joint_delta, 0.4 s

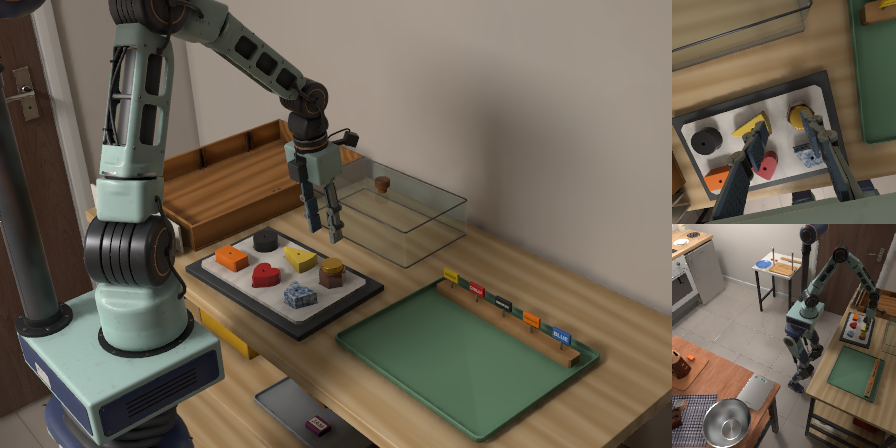R joints -38 22 -30 116 16 39 -3, 471 95 133, 11 1 -99, 3 -100 0, 50. Torso joints 396. Base. Camera -410 -1037 947, 55 68 -49, 76 -65 -5

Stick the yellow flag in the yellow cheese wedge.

R639539518443539485370500 B500500500
